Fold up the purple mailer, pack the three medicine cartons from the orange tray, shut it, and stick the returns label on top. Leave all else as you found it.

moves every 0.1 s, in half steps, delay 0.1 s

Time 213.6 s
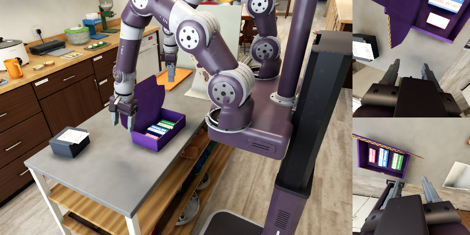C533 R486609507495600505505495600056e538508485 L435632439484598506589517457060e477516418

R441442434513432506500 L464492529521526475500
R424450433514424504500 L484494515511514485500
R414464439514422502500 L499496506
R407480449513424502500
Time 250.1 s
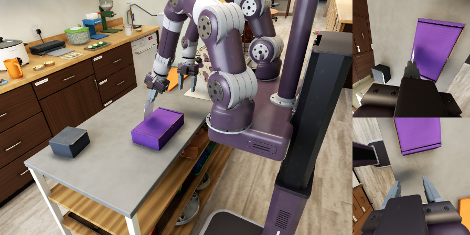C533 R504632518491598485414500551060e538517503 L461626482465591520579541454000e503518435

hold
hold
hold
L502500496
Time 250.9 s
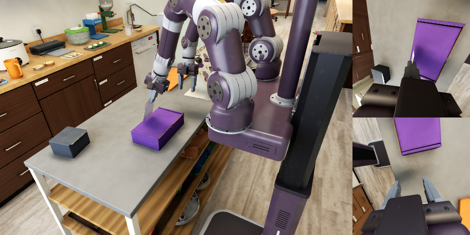C533 R504632518491598485414500551060e538517503 L461626482465592520579540454000e503518435

L508528502500498500500
L515526496
L521516488
L526518482
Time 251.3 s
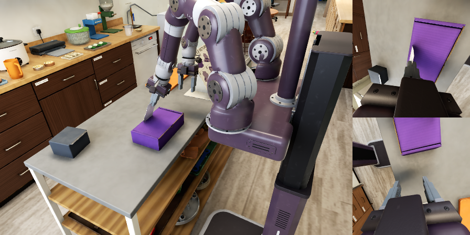C533 R503632518491598485414500551060e538517503 L463631482465592520579540455000e503521436

L529522481
L531530481
L528534482
L522540486
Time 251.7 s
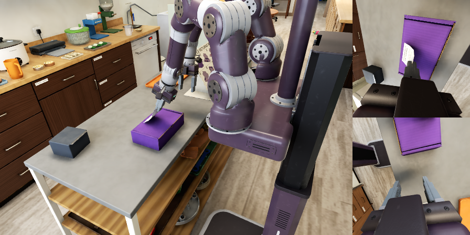C533 R504632518491598485414500551060e538517503 L469637479465592520579540455000e507525434

L517542488
L513540491
L508534493
L504520495
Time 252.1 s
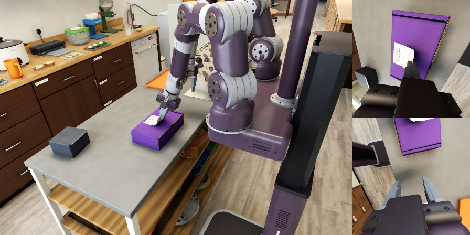C533 R504632518491598485414500551060e538517503 L473646477465592520579540455000e509533433

hold
hold
hold
L502500496502500501510
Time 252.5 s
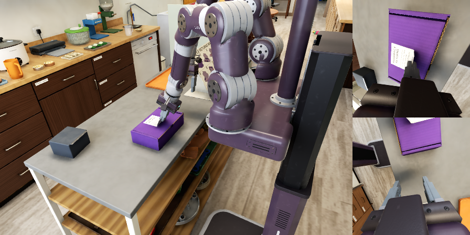C533 R504632518491598485414500551060e538517503 L473648477465592520579540455000e509535433

hold
L501498498500500500500
hold
L501498498498500499526
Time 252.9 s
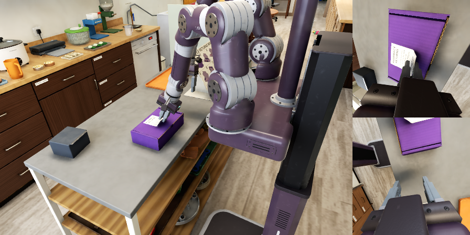C533 R504632518491598485414500551060e538517503 L473648477465591520579541455010e509535433

L504498497496500494500
L507498494493500486495
L521500488488500479500
L531502481485500475500
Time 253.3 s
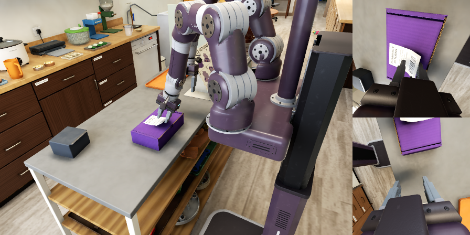C533 R504632518491598485414500551060e538517503 L474648476471594517582533453031e506533436

L519500489486500478500
L499500497491500482500
L488502501491500487500
L488504507492500485500
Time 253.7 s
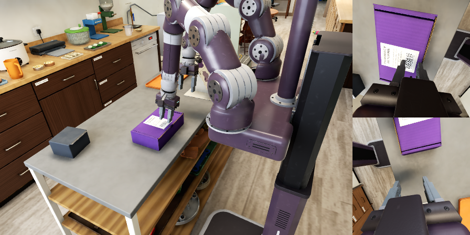C533 R504632518491598485414500551060e538517503 L476648475486599508586516451031e498527447

L487512527490500480500
L487518541491500478500
L493520530493500486500
L498518510
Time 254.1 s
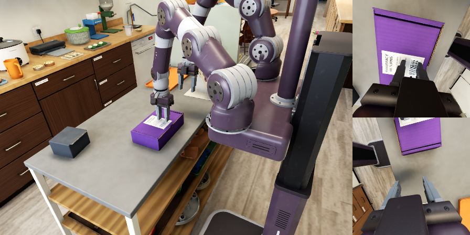C533 R504632518491598485414500551060e538516503 L473651481500600500587500451031e493532450

L503514499
L501508498
L501500498
L498492490
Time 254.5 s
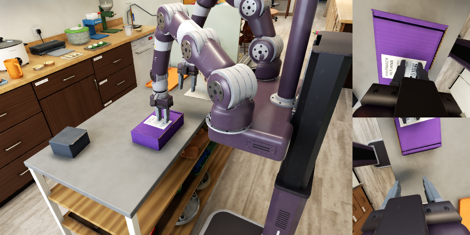C533 R504631518491598485414500551060e538516503 L473653481500600500587500451031e492536452

L482486467
L471486449
L481498460
L494510484
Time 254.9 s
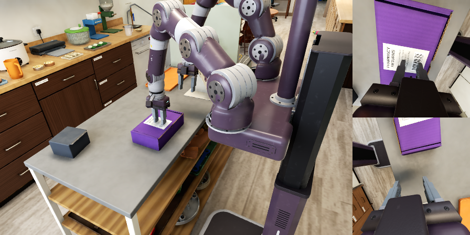C533 R504632518491598485414500551060e538517503 L469651475500600500587500451031e489533448

L502514496500500500500
L503510499
L503500499
L494492504
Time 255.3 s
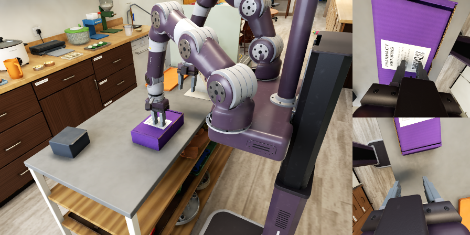C533 R504632518491598485414500551060e538516503 L469653474500600500587500451031e488534448

L466486519
L445486532
L461498521
L487510505
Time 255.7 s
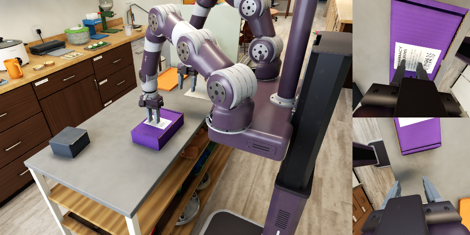C533 R503632518491598485414500551060e538517503 L461651478500600500587500451031e486536448

L501514498
L503510499
L503502499
L506494505
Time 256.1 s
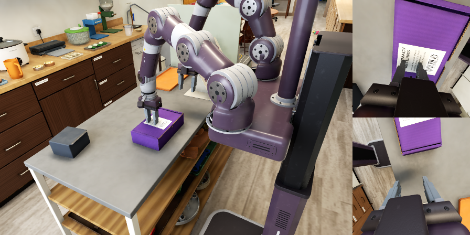C533 R504631518491598485414500551060e538516503 L461653479500600500587500451031e485538448

L519488529
L530486548
L524498534
L511510510
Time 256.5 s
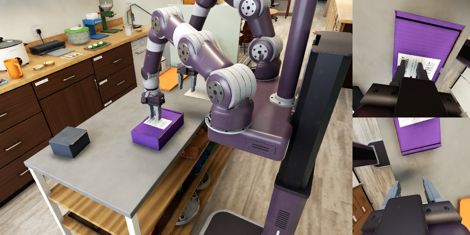C533 R503632518491598485414500551060e538517503 L464651486500600500587500451031e488538451

L501516498
L499510497
L499502497
L499496497
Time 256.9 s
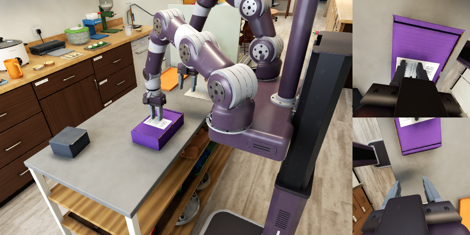C533 R504631518491598485414500551060e538516503 L465653486500600500587500451031e488540452

L499494497
hold
hold
hold
